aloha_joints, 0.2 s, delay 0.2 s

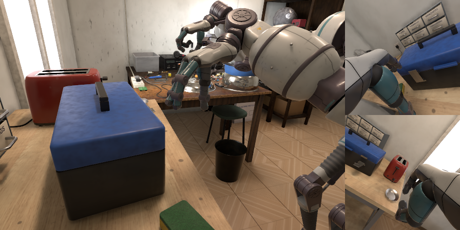R joints 68 64 -11 120 56 -80 30, 714 -408 243, 29 1 -96, 96 4 29, 10, tips 24 37 133, 26 80 135, 9 54 92. L joints 101 22 -60 98 12 -112 75, 865 80 184, 28 19 -94, -79 -52 -34, 119, tips 22 14 152, 30 -130 154, 6 -130 154. Torso joints 409. Camera 1040 543 361, -25 -89 -39, -96 26 1
[1.759, 0.380, -1.045, 1.707, 0.212, -1.959, 1.301, 1.00, 0.022, 0.014, 0.152, 0.030, -0.130, 0.154, 0.006, -0.130, 0.154, 1.191, 1.119, -0.195, 2.089, 0.976, -1.393, 0.529, 0.08, 0.024, 0.037, 0.133, 0.026, 0.080, 0.135, 0.009, 0.054, 0.092, 0.409]

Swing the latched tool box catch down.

[1.732, 0.347, -1.085, 1.640, 0.145, -1.918, 1.343, 1.00, 0.022, 0.014, 0.152, 0.030, -0.130, 0.154, 0.006, -0.130, 0.154, 1.478, 0.901, -0.409, 1.844, 0.911, -1.518, 0.413, 0.08, 0.024, 0.037, 0.133, 0.026, 0.080, 0.135, 0.009, 0.054, 0.093, 0.410]
